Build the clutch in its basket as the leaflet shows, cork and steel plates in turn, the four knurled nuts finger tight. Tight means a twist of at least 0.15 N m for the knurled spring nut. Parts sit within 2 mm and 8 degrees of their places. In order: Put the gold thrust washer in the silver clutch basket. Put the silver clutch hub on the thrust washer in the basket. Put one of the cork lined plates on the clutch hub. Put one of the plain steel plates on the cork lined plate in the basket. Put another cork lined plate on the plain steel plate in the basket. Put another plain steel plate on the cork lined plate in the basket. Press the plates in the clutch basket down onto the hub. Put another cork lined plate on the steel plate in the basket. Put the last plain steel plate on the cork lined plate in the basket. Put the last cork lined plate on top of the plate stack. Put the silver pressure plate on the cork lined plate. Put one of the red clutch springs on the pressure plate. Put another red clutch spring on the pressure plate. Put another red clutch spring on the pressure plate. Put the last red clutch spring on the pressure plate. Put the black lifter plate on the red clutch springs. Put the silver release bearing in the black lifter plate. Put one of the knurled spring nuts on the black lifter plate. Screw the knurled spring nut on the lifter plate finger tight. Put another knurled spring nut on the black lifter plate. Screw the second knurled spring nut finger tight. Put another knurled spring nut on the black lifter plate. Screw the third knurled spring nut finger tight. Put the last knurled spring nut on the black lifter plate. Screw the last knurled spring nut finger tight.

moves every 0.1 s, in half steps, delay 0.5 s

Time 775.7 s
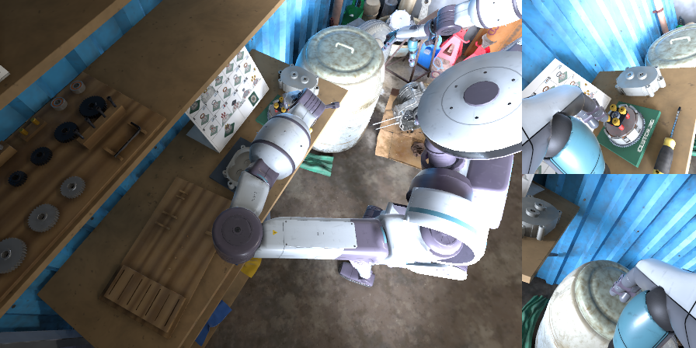C564 R642758514500600500432500573119t521486652i530630654m506630655e725626443 L524742422500600500529500404119t522514652i530370653m506370655e477679294

done
